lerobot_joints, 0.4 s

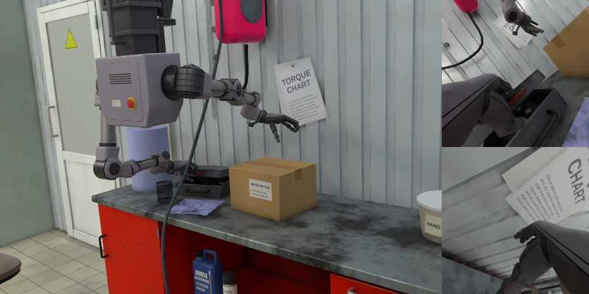R joints 75 -15 7 112 63 -130, 759 -165 302, 7 -60 -79, 90 -31 32, 96, tips 15 -12 123, 26 105 124, 5 106 125, -16 106 122, -40 102 103. L joints -17 -2 108 34 -23 -37, 466 208 117, 56 -13 -81, -79 18 -58, 26, tips 15 -27 124, 23 -71 124, 5 -64 123, -11 -40 66, -27 -37 60. Torso joints 651. Base. Camera -1123 -1322 680, 75 63 -19, 63 -77 -7
{"right_j1.pos": 75.2, "right_j2.pos": -15.3, "right_j3.pos": 6.7, "right_j4.pos": 111.9, "right_j5.pos": 63.0, "right_j6.pos": -130.4, "right_grip.pos": 100, "right_thumb_x.pos": 15.0, "right_thumb_y.pos": -12.1, "right_thumb_z.pos": 123.1, "right_index_x.pos": 25.9, "right_index_y.pos": 105.4, "right_index_z.pos": 124.4, "right_middle_x.pos": 5.0, "right_middle_y.pos": 106.3, "right_middle_z.pos": 125.3, "right_ring_x.pos": -16.1, "right_ring_y.pos": 106.2, "right_ring_z.pos": 121.7, "right_little_x.pos": -39.7, "right_little_y.pos": 102.0, "right_little_z.pos": 103.2, "left_j1.pos": -17.0, "left_j2.pos": -1.6, "left_j3.pos": 108.1, "left_j4.pos": 33.6, "left_j5.pos": -22.9, "left_j6.pos": -36.8, "left_grip.pos": 27, "left_thumb_x.pos": 15.1, "left_thumb_y.pos": -27.1, "left_thumb_z.pos": 124.4, "left_index_x.pos": 22.7, "left_index_y.pos": -71.5, "left_index_z.pos": 124.3, "left_middle_x.pos": 5.0, "left_middle_y.pos": -64.2, "left_middle_z.pos": 123.2, "left_ring_x.pos": -11.3, "left_ring_y.pos": -40.0, "left_ring_z.pos": 65.8, "left_little_x.pos": -27.0, "left_little_y.pos": -37.3, "left_little_z.pos": 59.7, "t1.pos": 651.4, "forward.pos": 0.0, "left.pos": 0.0, "turn_left.pos": 0.0}

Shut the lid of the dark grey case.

{"right_j1.pos": 75.0, "right_j2.pos": -15.2, "right_j3.pos": 7.1, "right_j4.pos": 111.9, "right_j5.pos": 63.0, "right_j6.pos": -130.6, "right_grip.pos": 100, "right_thumb_x.pos": 15.0, "right_thumb_y.pos": -12.0, "right_thumb_z.pos": 123.1, "right_index_x.pos": 25.9, "right_index_y.pos": 105.4, "right_index_z.pos": 124.5, "right_middle_x.pos": 5.0, "right_middle_y.pos": 106.3, "right_middle_z.pos": 125.3, "right_ring_x.pos": -16.1, "right_ring_y.pos": 106.2, "right_ring_z.pos": 121.8, "right_little_x.pos": -39.7, "right_little_y.pos": 102.0, "right_little_z.pos": 103.2, "left_j1.pos": -10.6, "left_j2.pos": -1.4, "left_j3.pos": 107.1, "left_j4.pos": 27.7, "left_j5.pos": -27.5, "left_j6.pos": -30.4, "left_grip.pos": 30, "left_thumb_x.pos": 15.1, "left_thumb_y.pos": -27.5, "left_thumb_z.pos": 124.4, "left_index_x.pos": 21.7, "left_index_y.pos": -63.8, "left_index_z.pos": 124.3, "left_middle_x.pos": 5.0, "left_middle_y.pos": -78.3, "left_middle_z.pos": 127.4, "left_ring_x.pos": -11.5, "left_ring_y.pos": -40.2, "left_ring_z.pos": 65.7, "left_little_x.pos": -27.5, "left_little_y.pos": -37.2, "left_little_z.pos": 59.8, "t1.pos": 651.4, "forward.pos": 0.0, "left.pos": 0.0, "turn_left.pos": 0.0}
